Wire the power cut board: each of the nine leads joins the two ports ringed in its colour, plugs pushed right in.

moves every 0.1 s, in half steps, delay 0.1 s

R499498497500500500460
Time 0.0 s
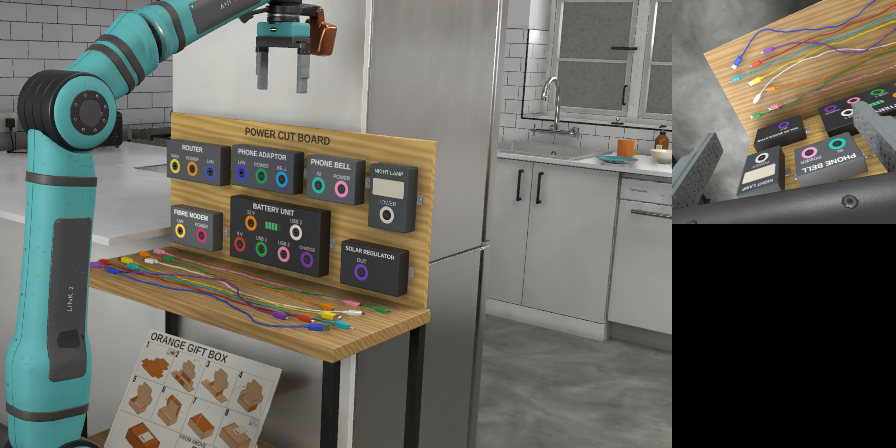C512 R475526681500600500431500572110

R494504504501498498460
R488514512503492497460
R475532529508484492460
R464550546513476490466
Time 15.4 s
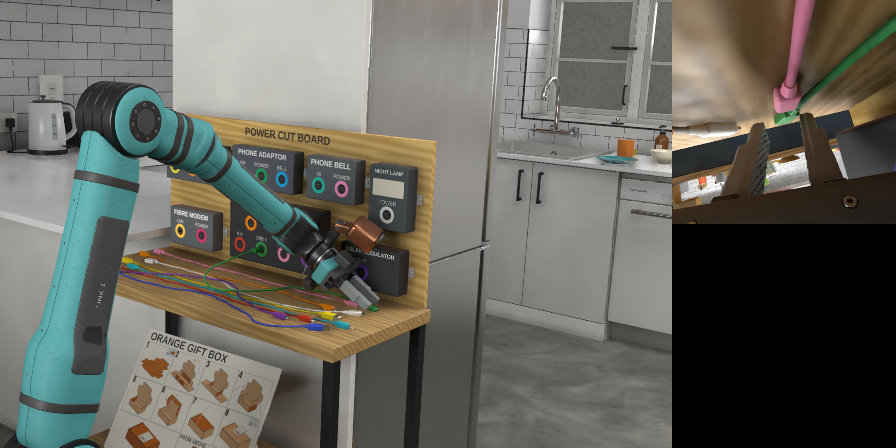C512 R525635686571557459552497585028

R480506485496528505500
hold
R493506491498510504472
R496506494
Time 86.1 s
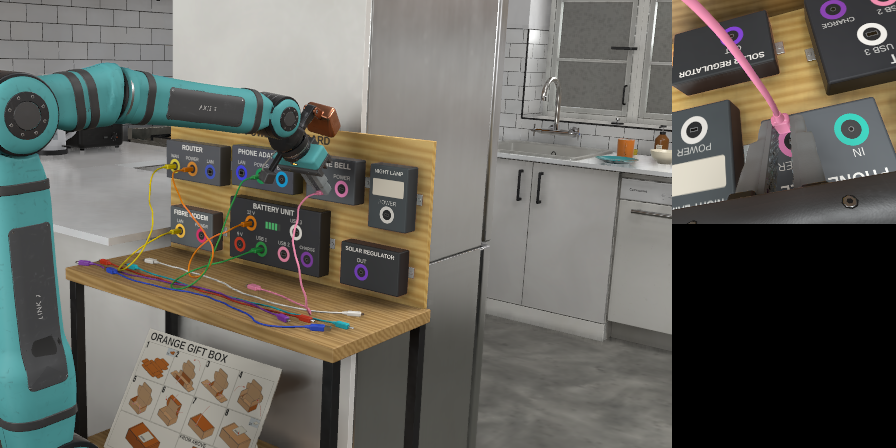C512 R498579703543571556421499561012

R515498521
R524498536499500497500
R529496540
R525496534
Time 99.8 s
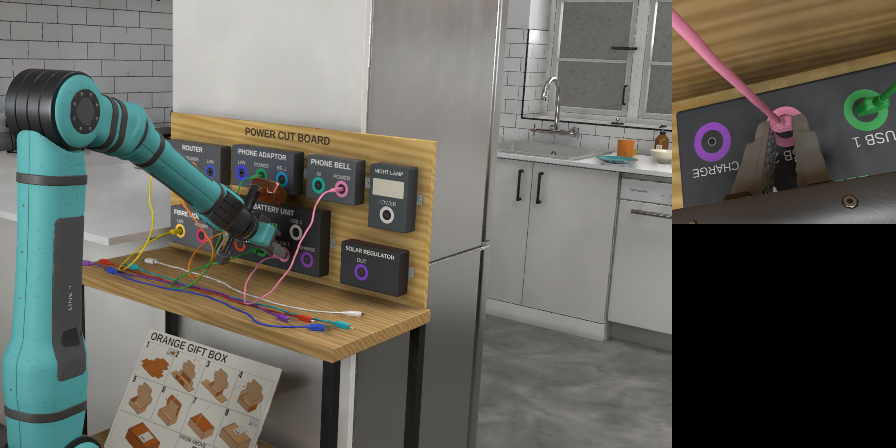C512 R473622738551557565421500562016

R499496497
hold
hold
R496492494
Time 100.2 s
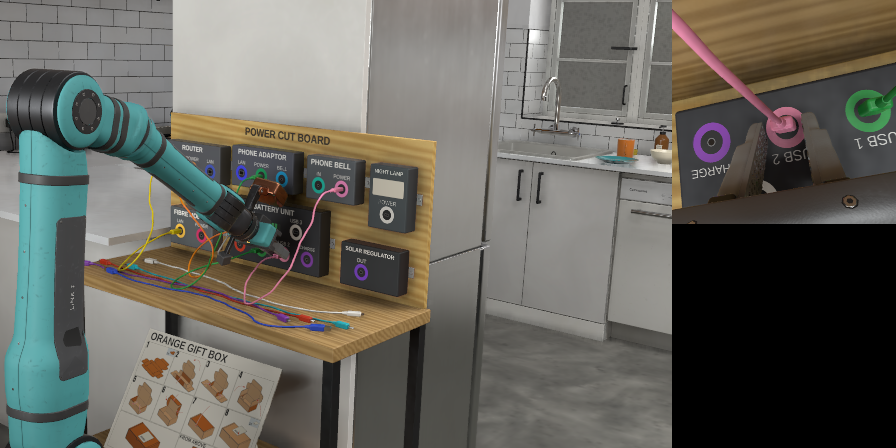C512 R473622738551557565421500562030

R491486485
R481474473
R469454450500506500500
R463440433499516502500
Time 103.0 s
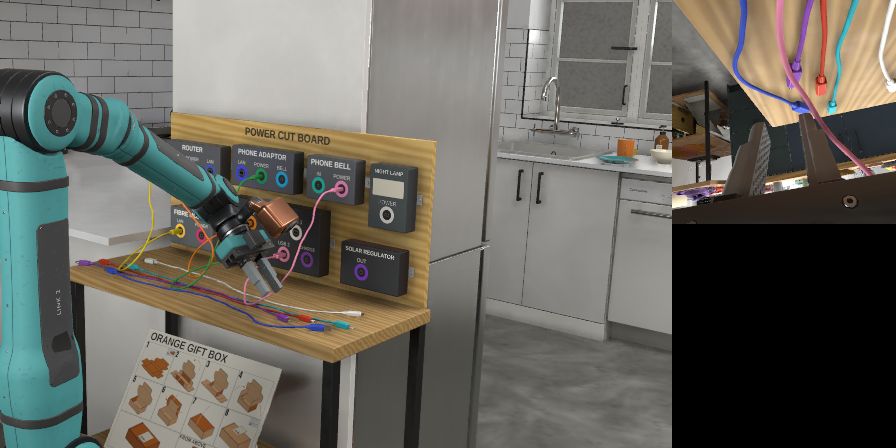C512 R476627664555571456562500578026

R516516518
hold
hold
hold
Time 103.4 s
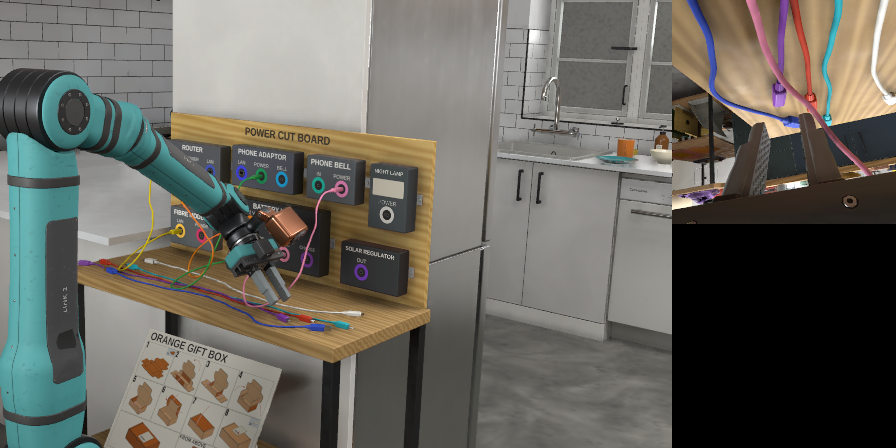C512 R479629666555571456563500578026

hold
R503498497494498493500
R504502495488498486500
R508516492484498480500
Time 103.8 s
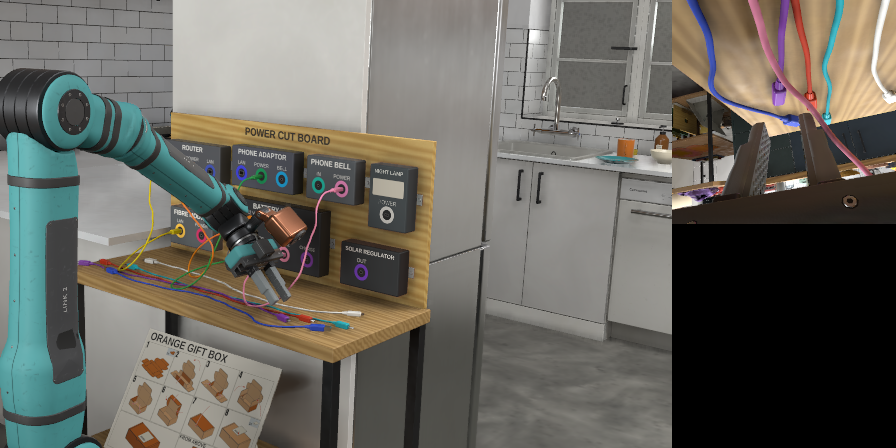C512 R479629666558567454562500578026

R508530492484500480500
R508538492489500485500
R504536495
R502522496
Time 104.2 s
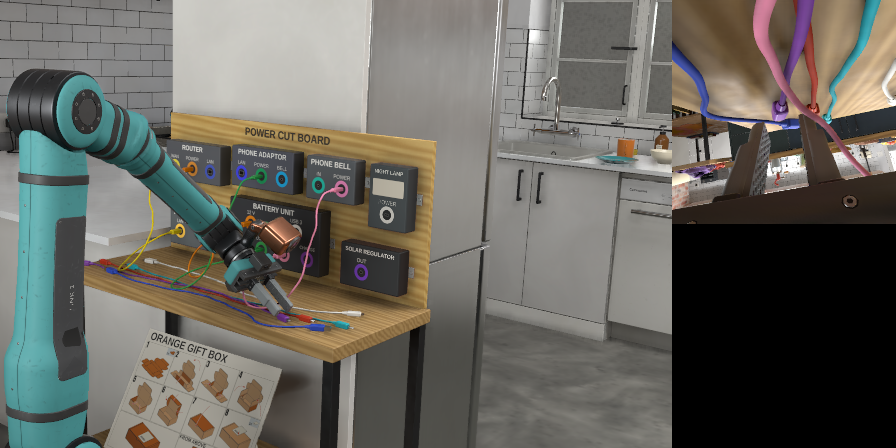C512 R480635665564557449562500578026

hold
hold
hold
R501498498500500500474
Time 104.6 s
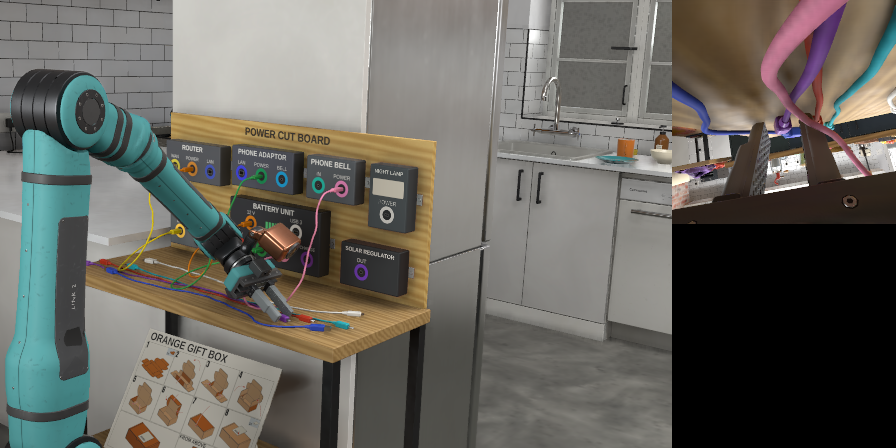C512 R480637665564557449562500578026

hold
hold
R499498497
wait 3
R500482494500498500500
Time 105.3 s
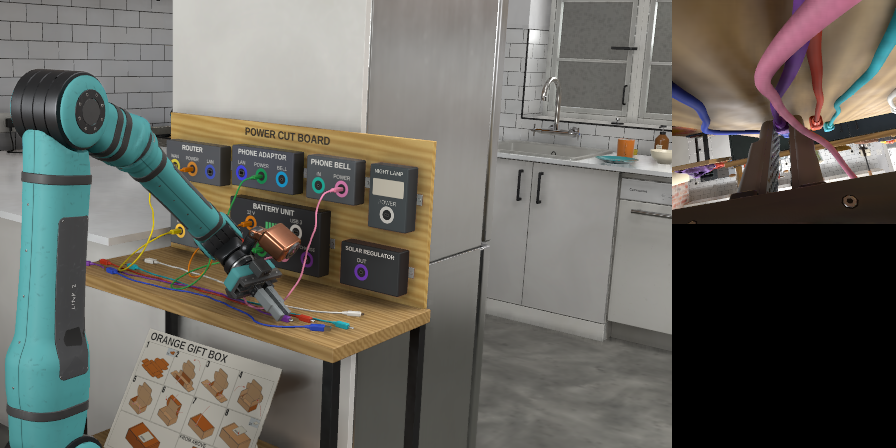C512 R481637665564557449562500578010

R502464486502494501500
R514444462501486503500
R525434439501478503500
R537434416501470503500
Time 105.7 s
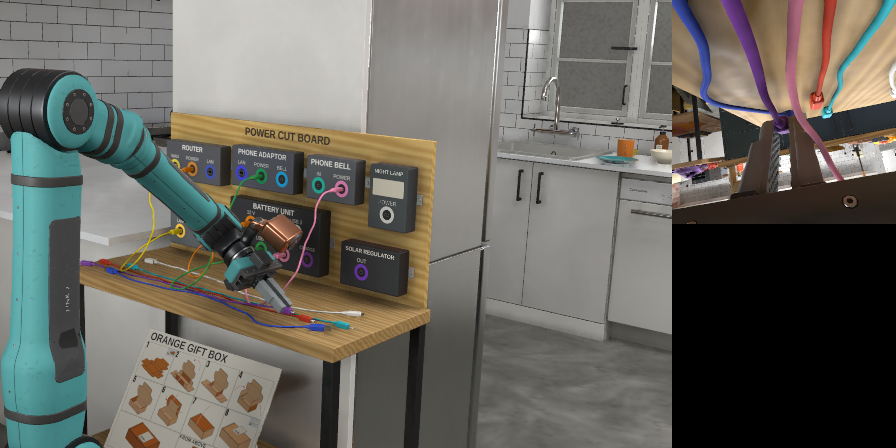C512 R483629659567558454556501583010

R544438404504466502500
R548446396504464502500
R550450395502464501500
R549452399502464501500
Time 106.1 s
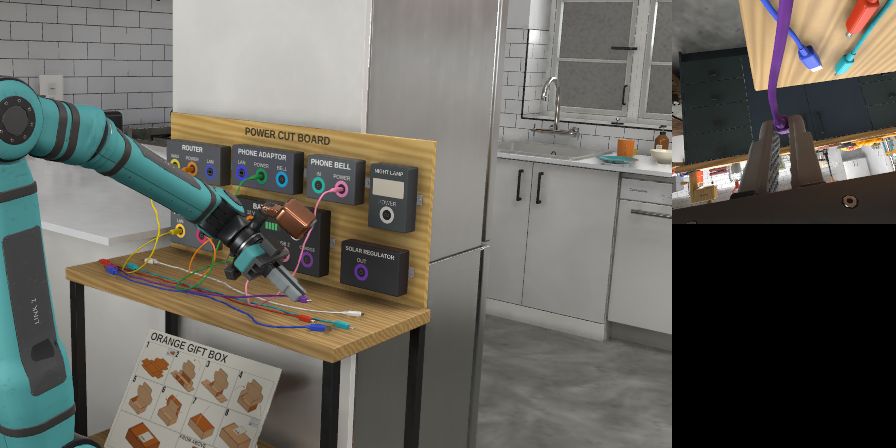C512 R491619641574561471537500593010

R549450403501464503500
R544444414501462503500
R542440426501460503500
R532432455500458500500
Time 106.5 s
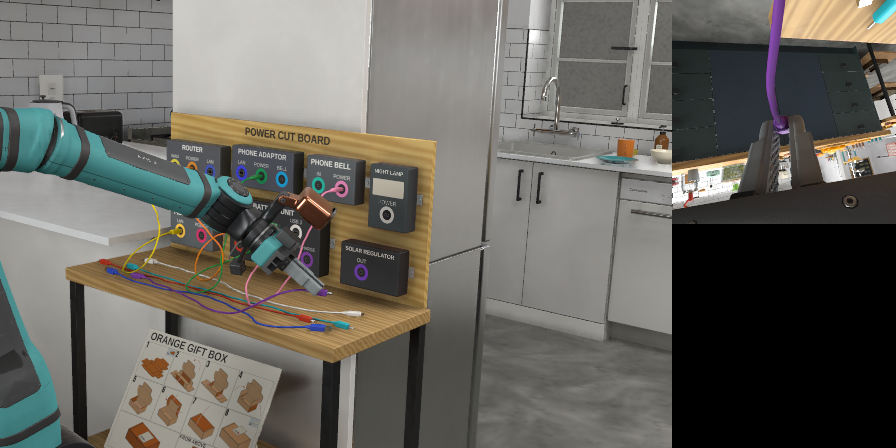C512 R500609625577563490513500599010

R521420487501456498500
R506414533501456498500
R492420572502460496500
R486440600501460498500
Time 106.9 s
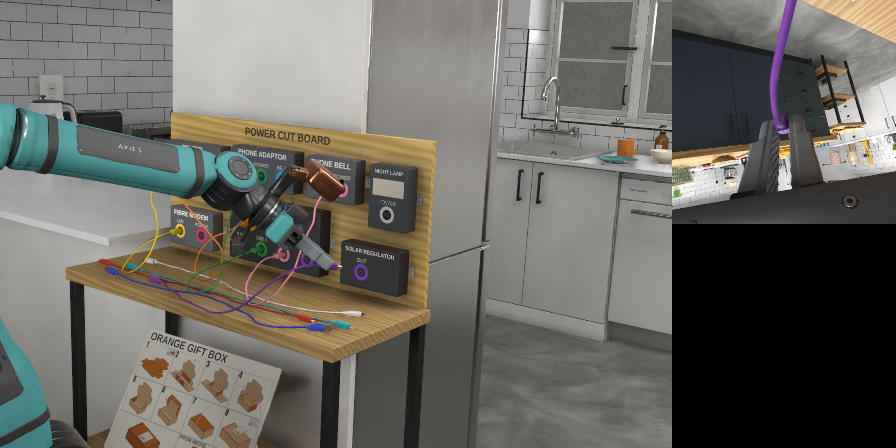C512 R502595628578562511486500599010

R485466613501458498500
R491496615502454501500
R494520614502454501500
R498542610501454503500
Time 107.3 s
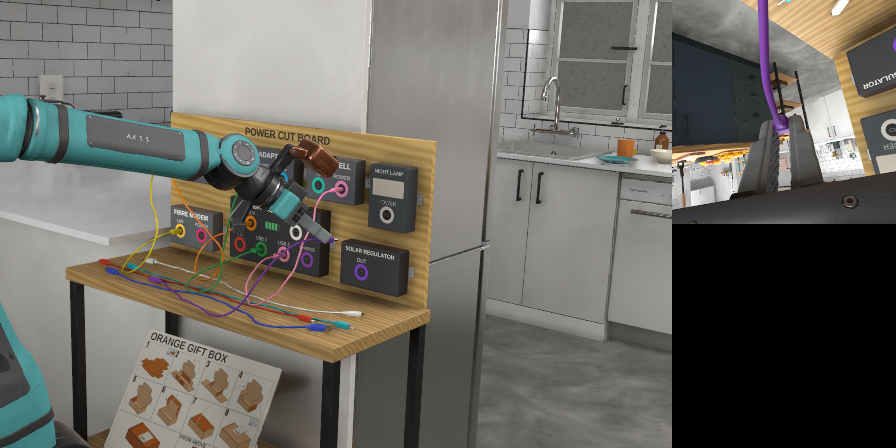C512 R500592649572562531460500592010

R501554607499454502500
R506566604499454502500
R510572606501456503500
R515576604502462501500
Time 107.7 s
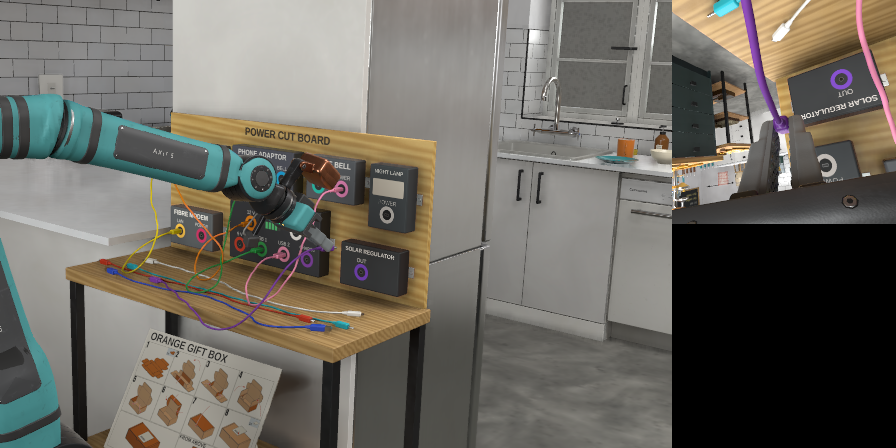C512 R501603669560563550436501577010

R522576602505466498500
R526572593506474496500
R529566581506480496500
R527556565506488496500
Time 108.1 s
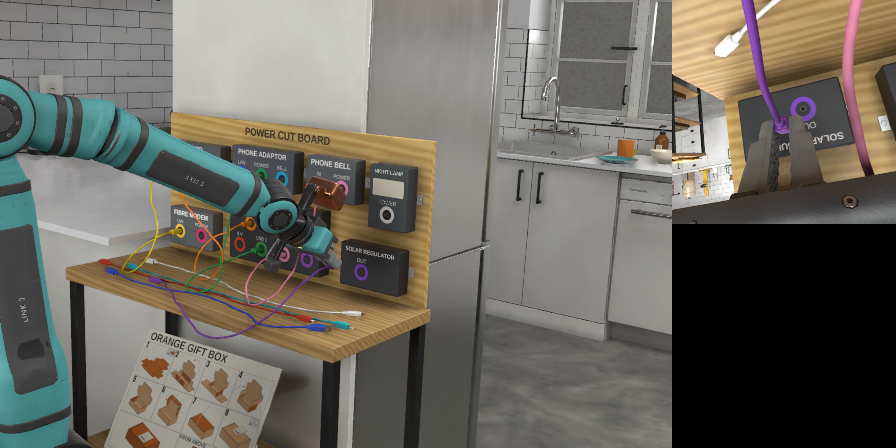C512 R506616686551560561423500564010

R523542549506492496500
R516526530
R507512514
hold
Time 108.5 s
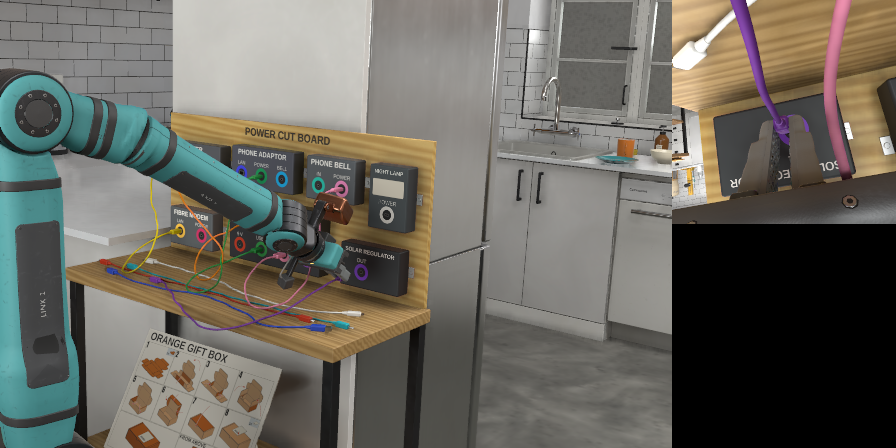C512 R510623693550558564421500561010

R500498500
hold
hold
R498498499
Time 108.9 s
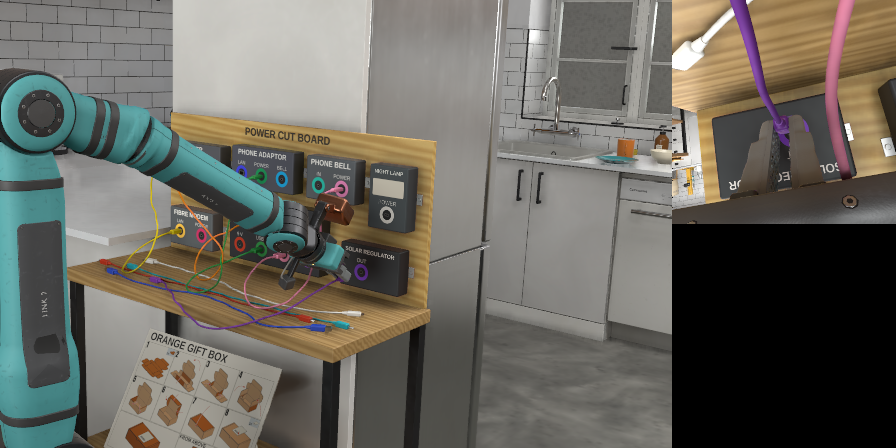C512 R510623693550558565421500561010

hold
R496498500
R496498500
R496498500
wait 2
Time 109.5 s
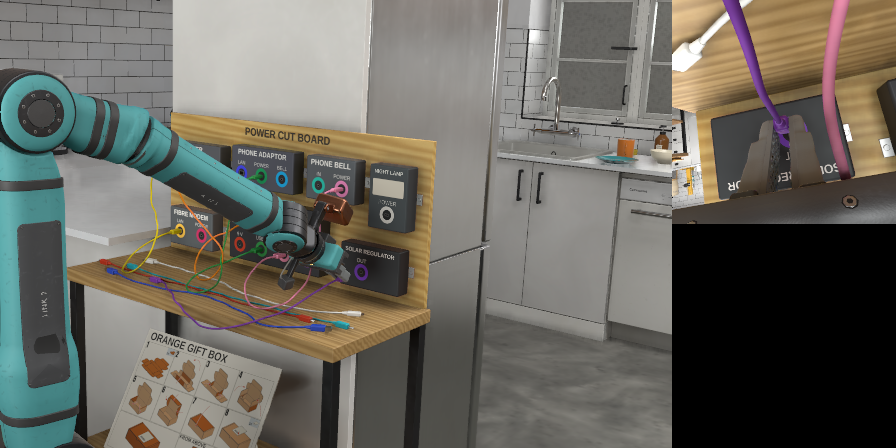C512 R510623694550558564421500561010

hold
R509496510503500499500
R519496523
R527498535
R529498540501498498500
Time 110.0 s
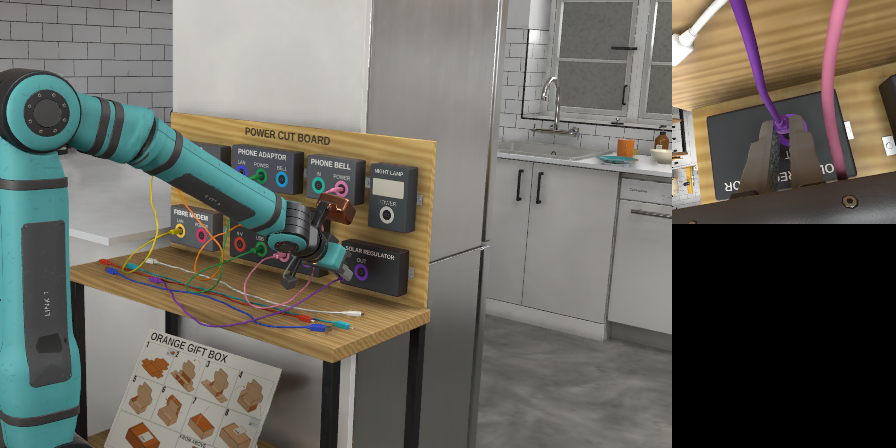C512 R513623697550557565421499561010

R523494533
R518496525
R512494518
R513498516
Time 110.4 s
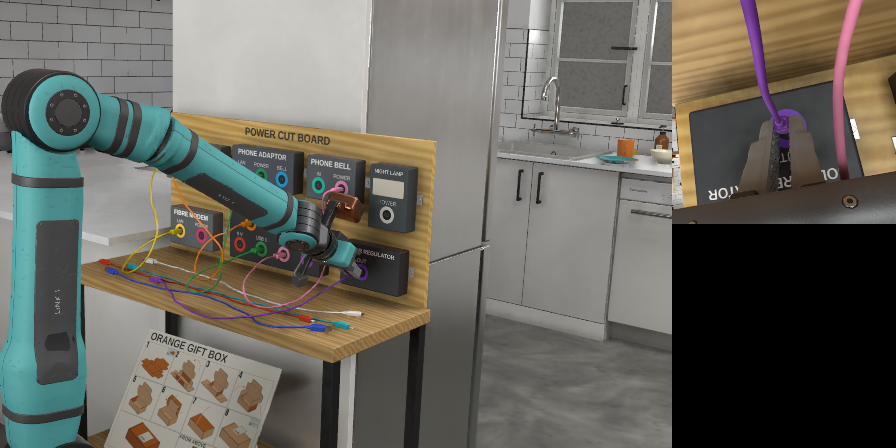C512 R516623702550557566421500561010

R513500516
R515502517
R512504514
hold
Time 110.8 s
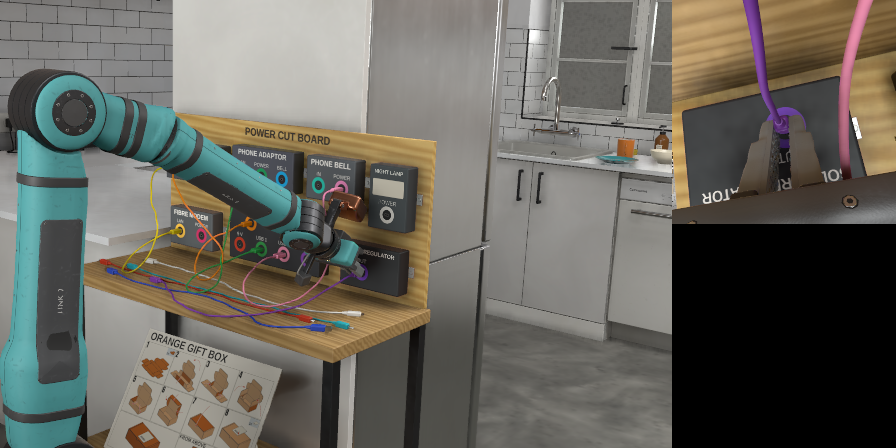C512 R517623704550557566420500560010

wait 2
R505500504
R500498500500502500514
R499498497
hold
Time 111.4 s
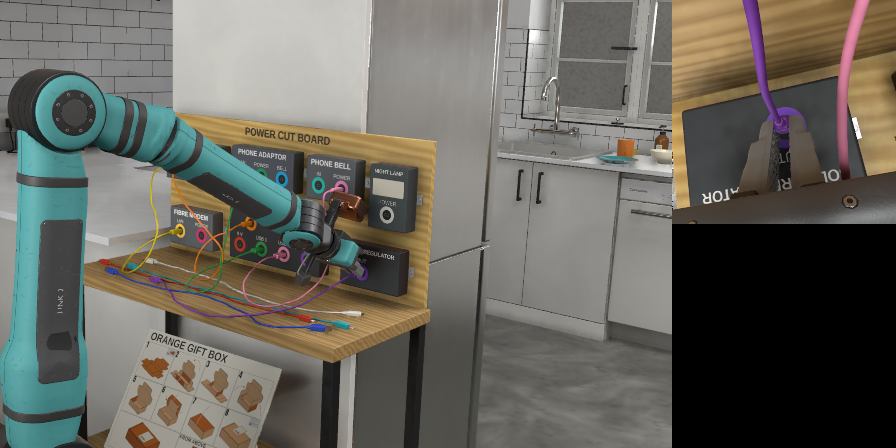C512 R518623704550557565421499561024

R497494497501500498500
R495492496
R490486487
R480474474
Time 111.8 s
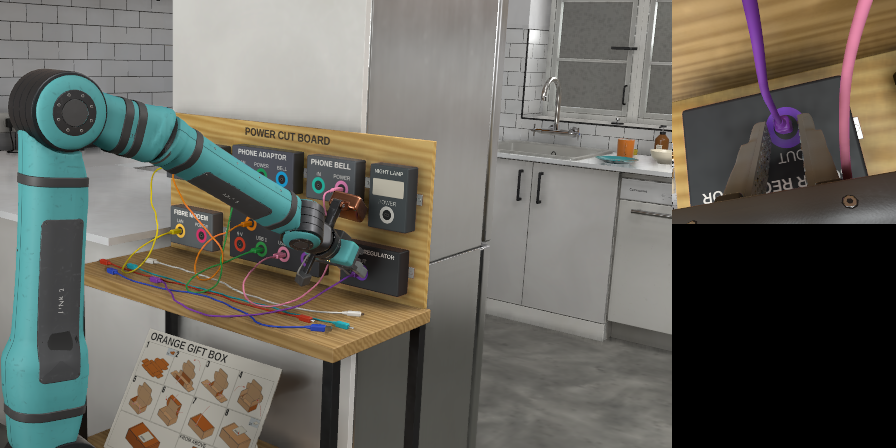C512 R517622704550556565421500561024

R463458454499498502500
R446446436497494503500
R429442425491486505500
R419446423489478506500
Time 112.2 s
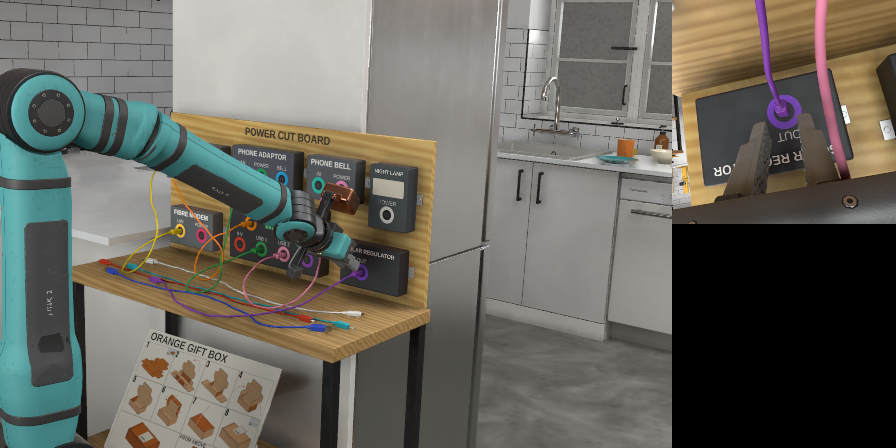C512 R510615695548558566419500559024

R407452431488472508500
R396456444489466506500
R385460463489462506500
R378464480490458504483
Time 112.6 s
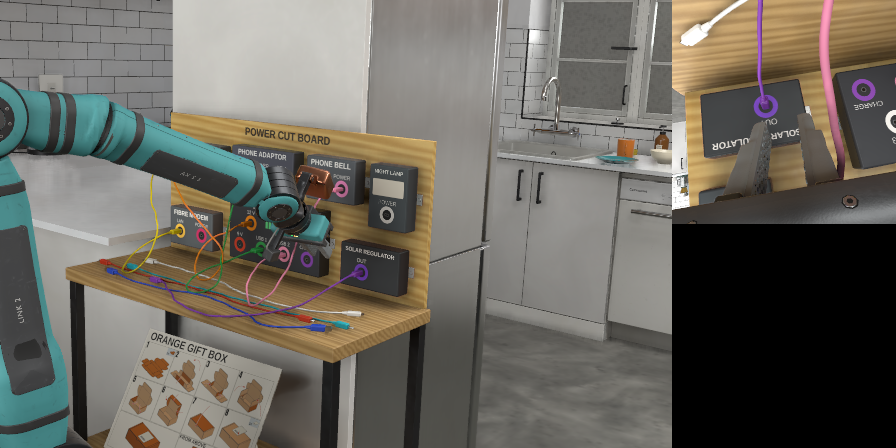C512 R493606683534564569410500544024

R374470500490456502500
R374474512493454501500
R376480528495454502500
R377484540497454503500
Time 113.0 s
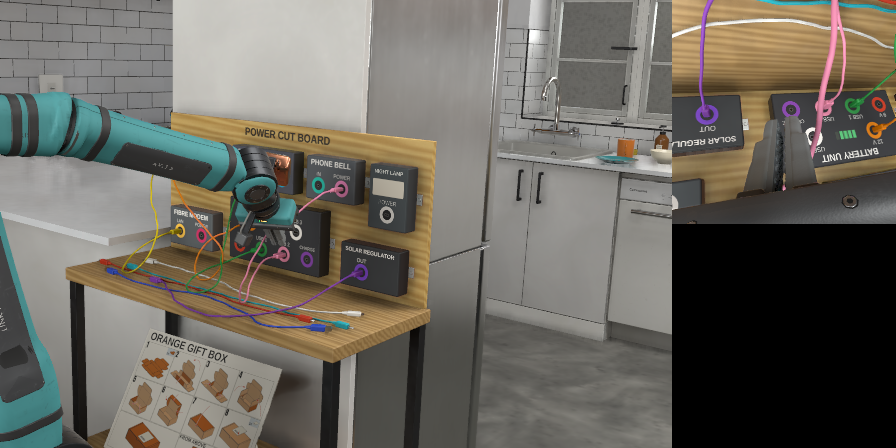C512 R470601683514569572402501518005

R377488551499454502500
R378492558501454503500
R381494561502454501500
R382496564502454501500
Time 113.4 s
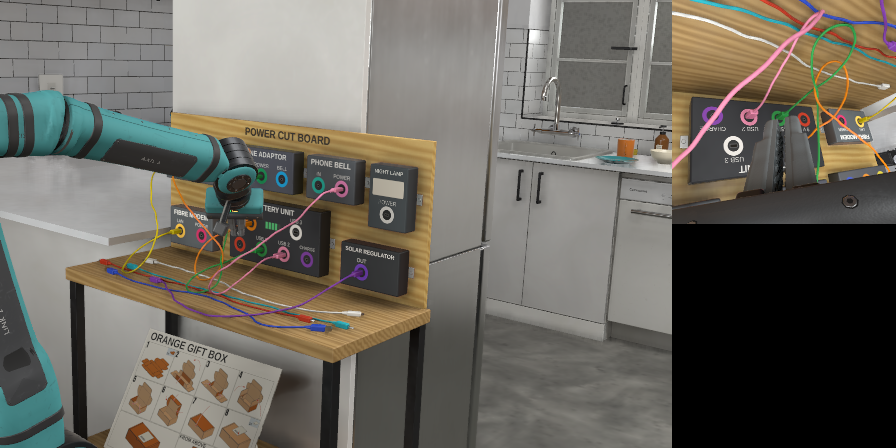C512 R448599692493569572401501490005

R382498564502454501500
R382500564501454503500
R386504565501456503500
R386506565501454503500
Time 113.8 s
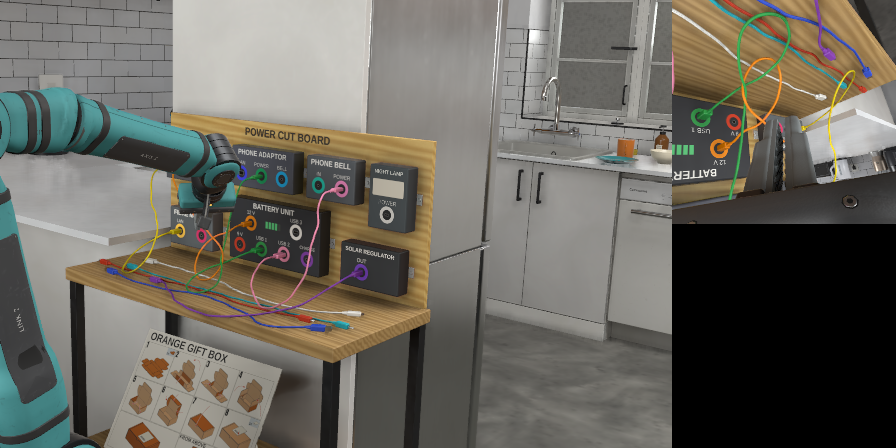C512 R428600704474570567407501462005

R386512565500454500500
R386518565500454500500
R396538563500456500500
R413556557499458502500
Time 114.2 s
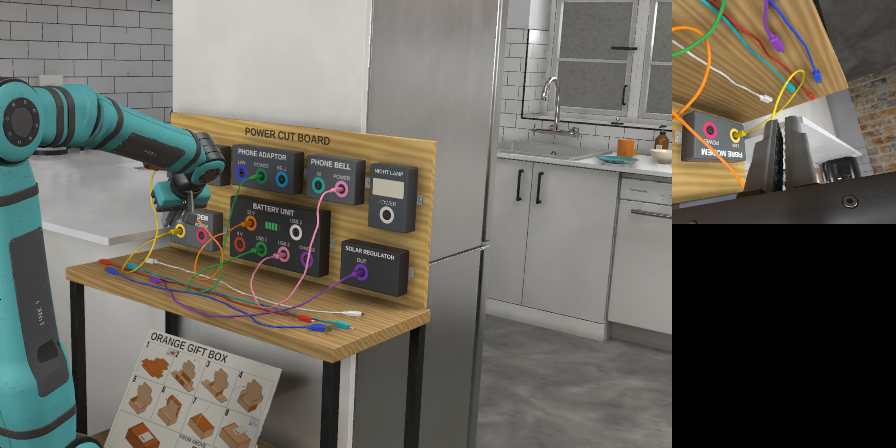C512 R407602716457570557421501438005

R448576546500466500500
R482586532500478500500
R515588517500488500500
R531580509
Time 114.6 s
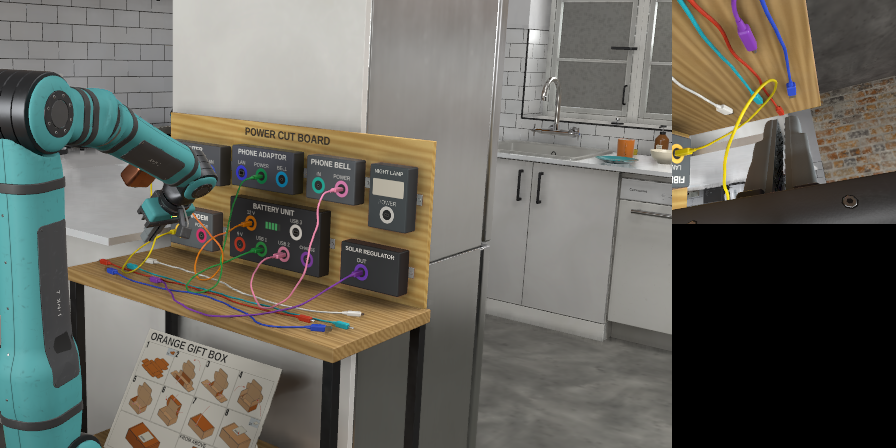C512 R399617724447571547434501424005

R533566505
R525548502
R515526500
hold
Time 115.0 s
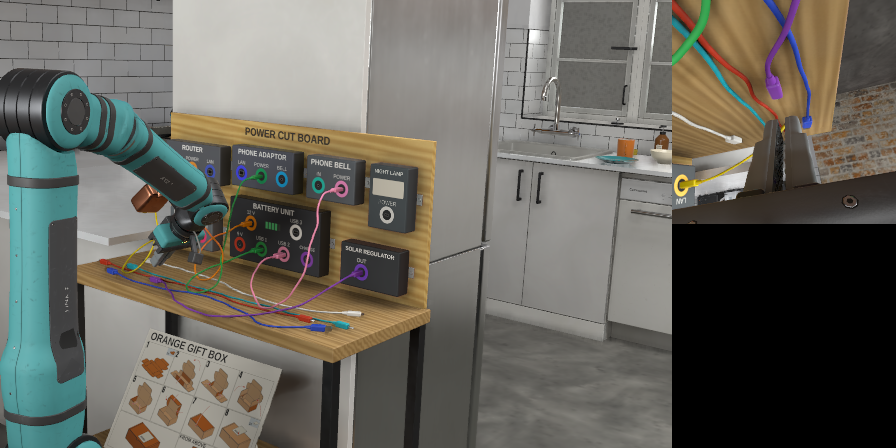C512 R405628725446571546436501424005

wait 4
R501498498
hold
hold
R498504499505502509500
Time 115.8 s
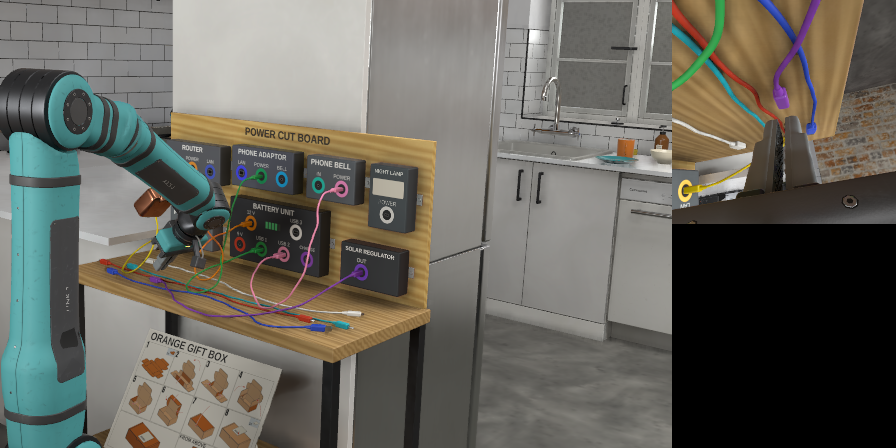C512 R405629725446571546435501424005

R496510500513502516500
R492516503517502522500
R492514503516502520514
R495510502512502514500
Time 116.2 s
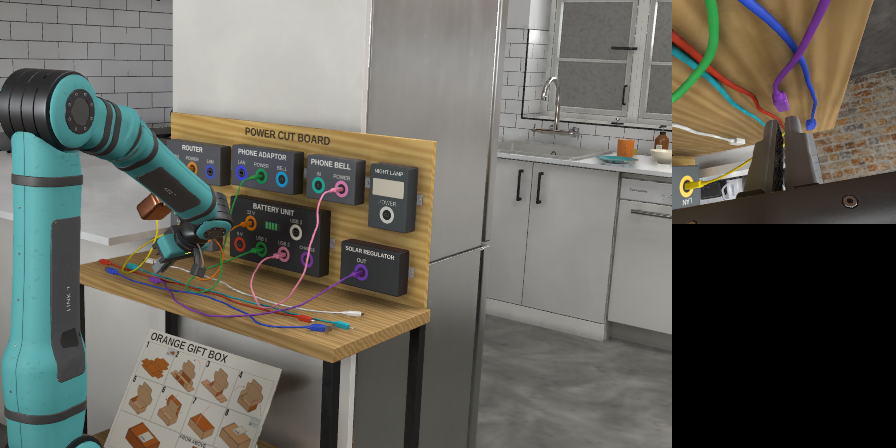C512 R404632725440562552435500424007

hold
hold
R499498497
R498506499
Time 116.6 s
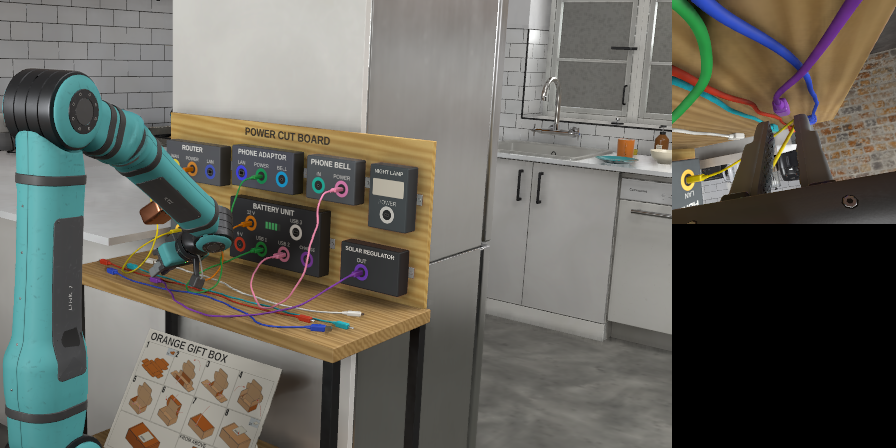C512 R404633726438557554434500425019

R498514499
R496518500
R496518500
hold
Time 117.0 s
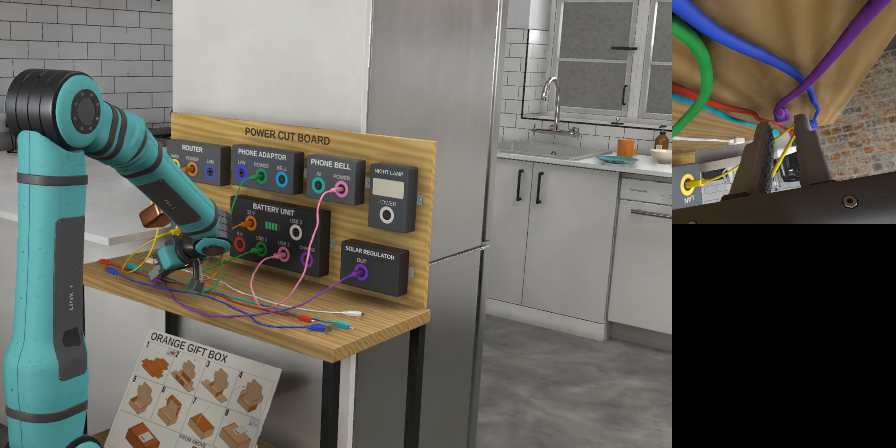C512 R403635726438557554434500425019

R500504500
hold
R501498498500500500482
hold
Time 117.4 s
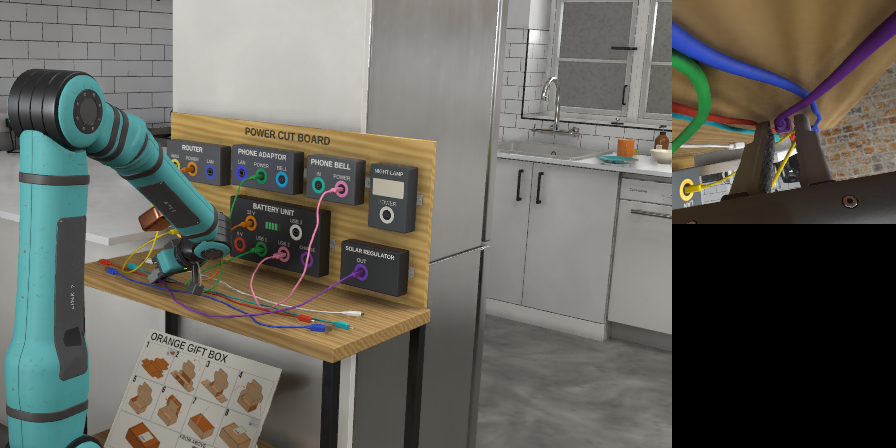C512 R403637726438557554434500425019

hold
hold
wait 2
R502482494498500499500
R506466492497500497500
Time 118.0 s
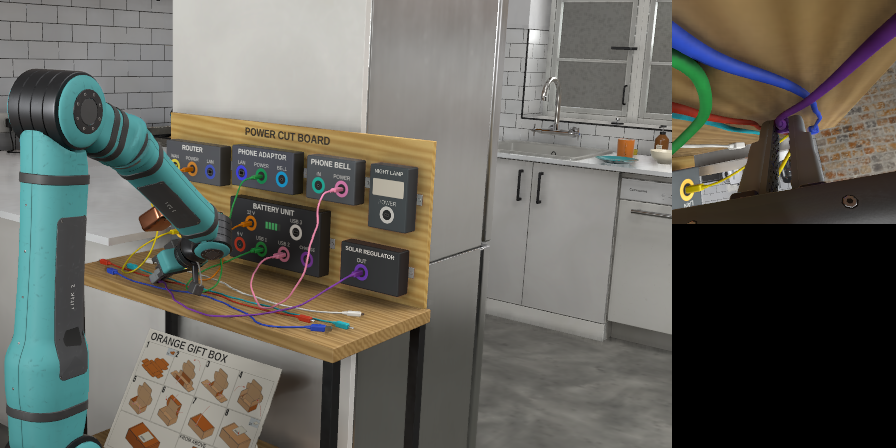C512 R403636726438557554434500425010

R508454490491500490500
R506450490485498483500
R494442489484498480500
R479430489485500483500
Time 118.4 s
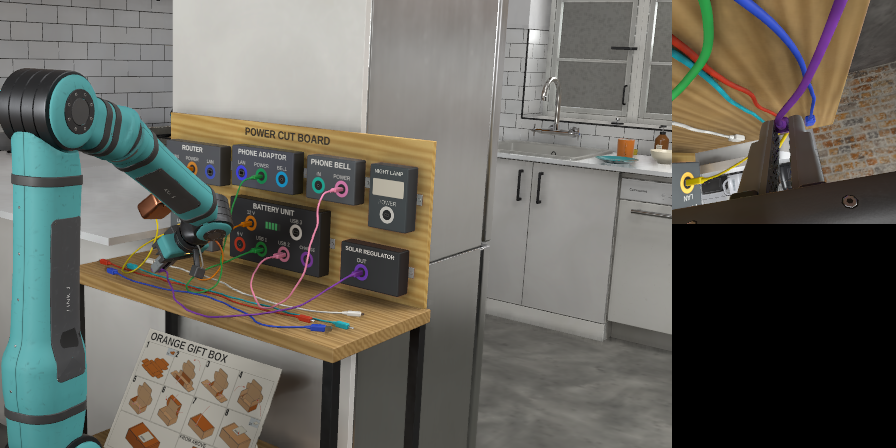C512 R404628725443566549435500424010

R469414485491502490500
R470406483497506497500
R479416483502508501500
R488436486
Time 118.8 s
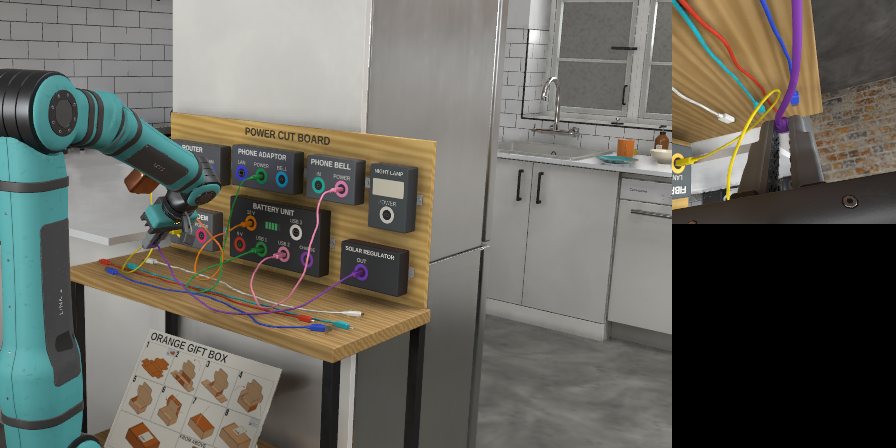C512 R399612722448571548432500426010

R498464490502504501500
hold
hold
hold
